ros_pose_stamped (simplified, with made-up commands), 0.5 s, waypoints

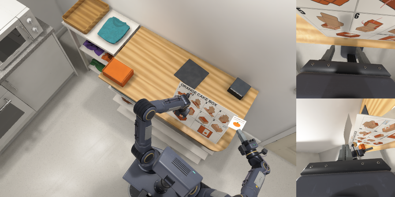R 452 -190 352, 57 81 -14, -24 0 -97, 0. L 421 162 136, 0 0 -100, 0 -100 0, 67. Base. Camera -118 26 1671, 31 22 -93, 58 -81 0
right_pose: {position: {x: 0.4522, y: -0.1903, z: 0.3524}, orientation: {x: -0.693, y: 0.300, z: -0.136, w: 0.641}}
right_gripper: {position: 0.0000}
left_pose: {position: {x: 0.4205, y: 0.1624, z: 0.1362}, orientation: {x: -1.000, y: -0.001, z: 0.001, w: 0.001}}
left_gripper: {position: 0.0666}
base: {forward: 0.0000, left: 0.0000, turn_left: 0.000}

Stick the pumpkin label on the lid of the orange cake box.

right_pose: {position: {x: 0.4526, y: -0.1885, z: 0.3529}, orientation: {x: -0.693, y: 0.299, z: -0.139, w: 0.641}}
right_gripper: {position: 0.0004}
left_pose: {position: {x: 0.4205, y: 0.1633, z: 0.1361}, orientation: {x: -1.000, y: -0.001, z: 0.001, w: 0.000}}
base: {forward: -0.0129, left: 0.1199, turn_left: 0.004}
